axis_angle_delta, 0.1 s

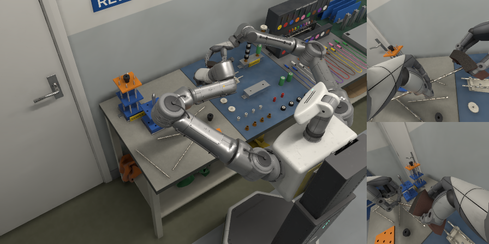R 670 5 221, -46 58 -67, 81 58 -5, 36, tips 13 19 135, 25 73 136, 7 71 136, -11 78 132. L 602 103 213, 14 -24 -96, -86 -51 0, 0, tips 18 -43 122, 20 -59 122, 7 -49 68, -11 -47 60. Base. Camera -316 825 1362, 52 -34 -78, -54 -84 1

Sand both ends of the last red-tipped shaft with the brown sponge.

right position: -2.2 -1.7 0.1; rotation: 0.84 -0.46 -0.28 0.2; gripper: 2.1; thumb: 0.1 0.9 0.0; index: 0.0 -0.3 -0.1; middle: 0.0 -0.4 -0.1; ring: 0.0 -0.2 0.0
left position: -0.1 -0.2 0.1; rotation: 0.35 -0.29 -0.89 0.1; thumb: 0.2 -2.4 -1.4; index: 0.5 2.3 -1.7; middle: 0.0 0.0 -0.1; ring: 0.0 0.0 0.0
base: 0.0 0.0 0.0
